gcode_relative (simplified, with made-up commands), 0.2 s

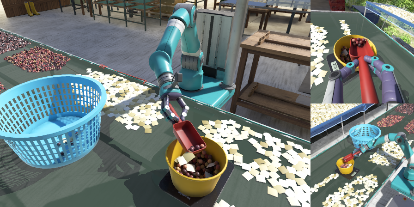R 571 248 179, 54 70 -46, 84 -49 23, 11, tips 0 -13 121, 10 10 122, -10 15 122. Camera 1053 545 608, -65 -52 -55, -62 79 -2

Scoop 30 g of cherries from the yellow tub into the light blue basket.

G91 G1 X0.6 Y-0.8 Z0.4 A-0.2 B-0.1 C-0.3 S0.0
